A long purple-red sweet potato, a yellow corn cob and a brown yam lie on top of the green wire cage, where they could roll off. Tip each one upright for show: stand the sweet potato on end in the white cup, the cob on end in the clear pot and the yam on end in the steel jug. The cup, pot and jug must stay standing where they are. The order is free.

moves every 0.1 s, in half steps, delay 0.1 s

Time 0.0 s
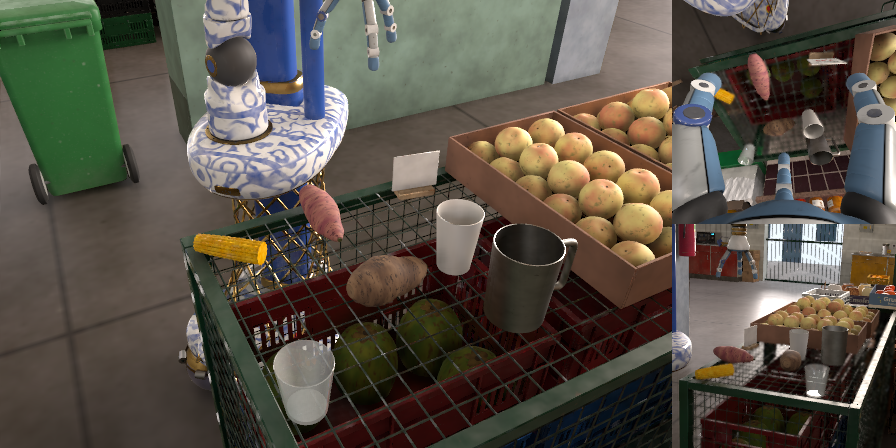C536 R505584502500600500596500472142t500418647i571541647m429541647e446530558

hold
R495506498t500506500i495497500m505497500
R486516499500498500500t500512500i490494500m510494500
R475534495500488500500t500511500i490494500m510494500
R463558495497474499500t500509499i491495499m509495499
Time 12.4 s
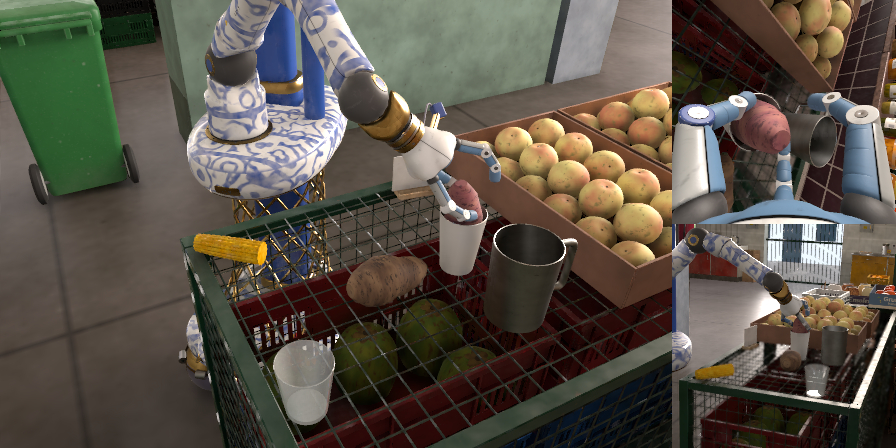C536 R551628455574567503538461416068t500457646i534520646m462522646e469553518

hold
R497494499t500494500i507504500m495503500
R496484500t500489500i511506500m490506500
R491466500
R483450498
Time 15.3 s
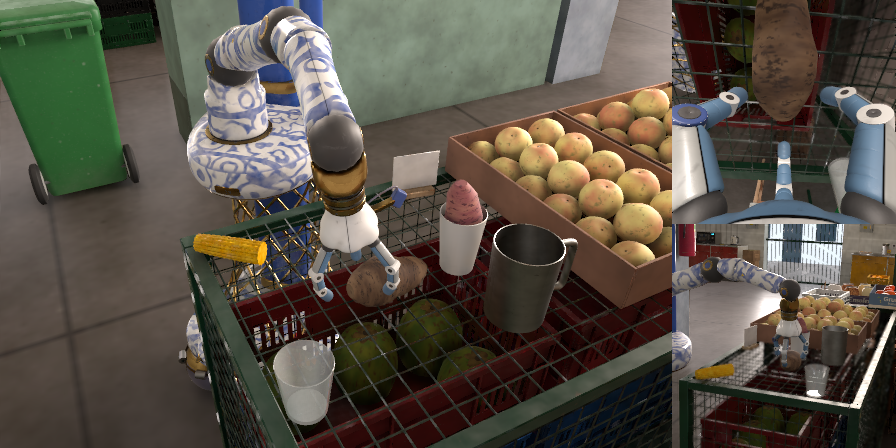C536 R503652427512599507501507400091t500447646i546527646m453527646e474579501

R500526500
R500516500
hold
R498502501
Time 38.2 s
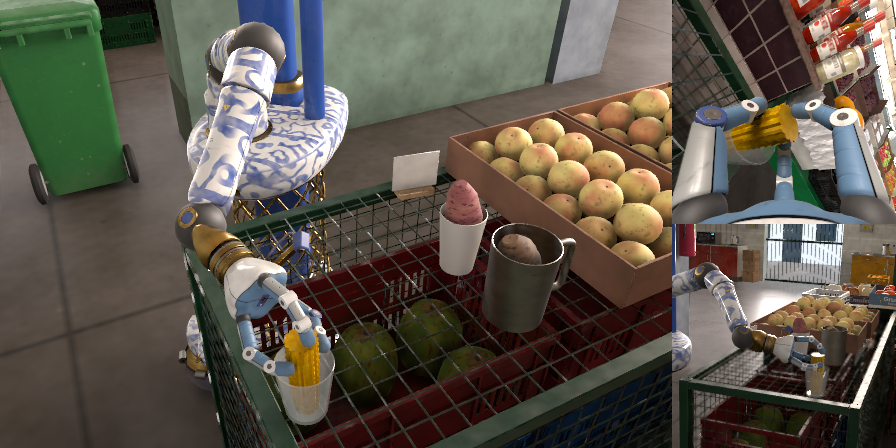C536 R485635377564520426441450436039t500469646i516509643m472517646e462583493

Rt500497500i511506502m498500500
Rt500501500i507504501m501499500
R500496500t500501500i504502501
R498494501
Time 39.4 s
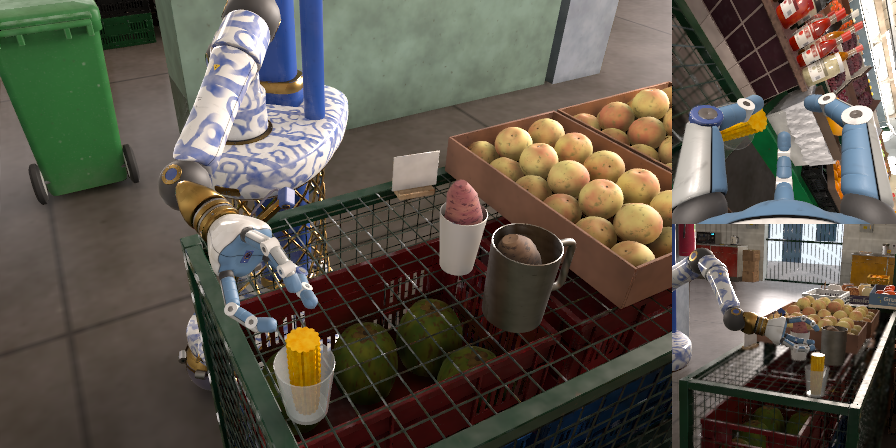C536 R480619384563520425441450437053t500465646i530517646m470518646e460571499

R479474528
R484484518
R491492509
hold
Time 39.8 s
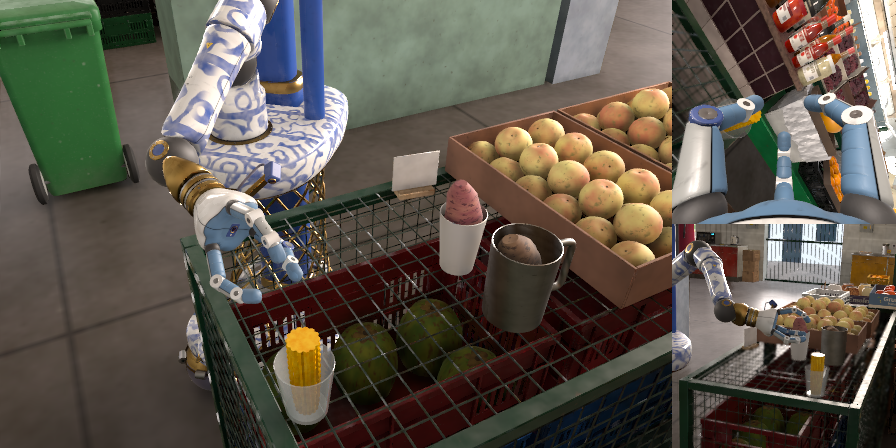C536 R476614389564520425441450436053t500465646i530517646m470518646e459564503

hold
R500498500
hold
hold
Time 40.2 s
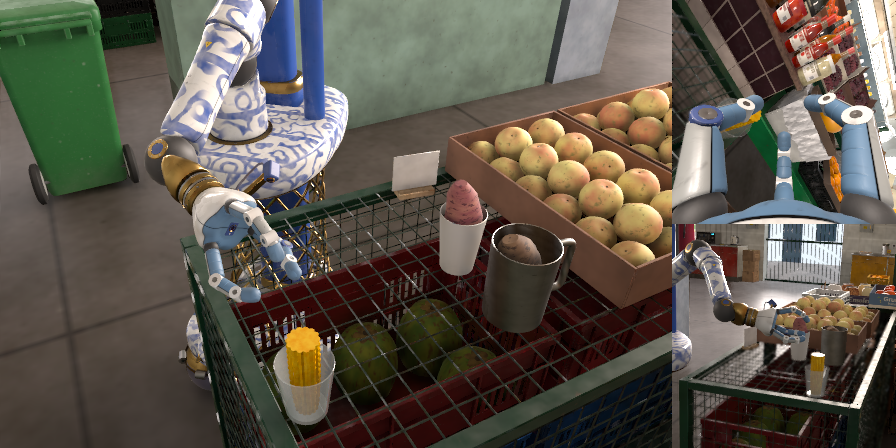C536 R475614389564520425441450436053t500465646i530517646m470518646e459564503

hold
hold
hold
hold
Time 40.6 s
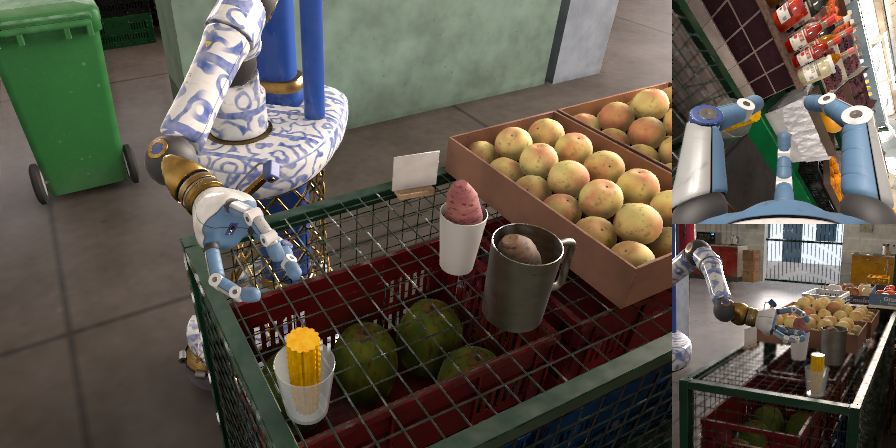C536 R475614389564520425441450436053t500465646i530517646m470518646e459564503

done
